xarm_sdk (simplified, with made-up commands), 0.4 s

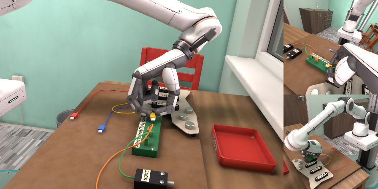R 652 25 808, 7 -41 -91, -99 -17 0, 0, tips 24 50 154, 26 80 156, 9 62 90, -14 58 81, -31 59 73. Base. Camera 691 -515 1106, -12 91 -40, 99 15 6
arm.set_servo_cartesian([652.3, 25.1, 807.9, -179.9, -24.3, -80.3])
arm.set_gripper_position(0)
arm.move_thumb(24.2, 50.4, 153.8)
arm.move_index(25.8, 80.2, 156.4)
arm.move_middle(9.5, 62.2, 90.4)
arm.move_ring(-14.3, 58.3, 80.9)
arm.move_little(-30.9, 58.8, 73.2)
base.move(0.0, 0.0, 0.0)

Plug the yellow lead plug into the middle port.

arm.set_servo_cartesian([648.4, 26.6, 819.6, -177.5, -9.7, -89.0])
arm.move_thumb(25.5, 58.3, 150.5)
arm.move_index(27.1, 72.5, 152.7)
arm.move_middle(9.5, 64.0, 88.7)
arm.move_ring(-14.3, 60.2, 79.1)
arm.move_little(-30.8, 59.7, 72.5)
base.move(0.2, 0.0, 0.0)
